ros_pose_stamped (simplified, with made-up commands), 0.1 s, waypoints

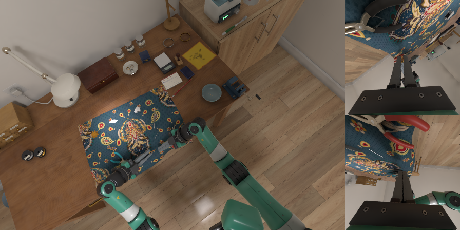R 534 74 805, 9 77 -64, -100 7 -6, 0. L 543 136 808, 29 -79 -55, 86 -4 51, 6. Base. Camera 359 4 1697, 32 -7 -95, -47 -88 -10
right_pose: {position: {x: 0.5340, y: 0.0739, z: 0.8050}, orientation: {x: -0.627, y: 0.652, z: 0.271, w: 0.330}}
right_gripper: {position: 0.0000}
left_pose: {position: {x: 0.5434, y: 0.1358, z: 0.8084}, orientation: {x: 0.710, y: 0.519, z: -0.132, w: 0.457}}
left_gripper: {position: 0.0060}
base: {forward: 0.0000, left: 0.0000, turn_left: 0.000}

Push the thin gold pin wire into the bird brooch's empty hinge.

right_pose: {position: {x: 0.5345, y: 0.0748, z: 0.8037}, orientation: {x: -0.626, y: 0.649, z: 0.273, w: 0.335}}
left_pose: {position: {x: 0.5435, y: 0.1353, z: 0.8086}, orientation: {x: 0.711, y: 0.519, z: -0.132, w: 0.455}}
left_gripper: {position: 0.0033}
base: {forward: 0.0001, left: -0.0005, turn_left: 0.000}
